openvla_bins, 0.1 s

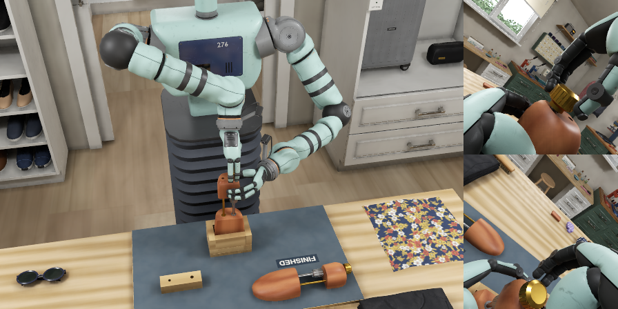R 6 42 1339, 0 71 71, -2 71 -71, 41, tips 13 12 104, 20 66 105, 5 66 105. L -8 82 1374, -98 15 -9, -16 -58 80, 49, tips 13 -9 104, 18 -71 105, 3 -71 105. Base. Camera 1153, -1 -78 -62

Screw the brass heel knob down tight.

128 128 128 128 101 108 131 128 128 128 128 128 128 128 128 128 128 128 128 128 128 128 109 128 129 129 128 127 129 128 128 128 128 128 128
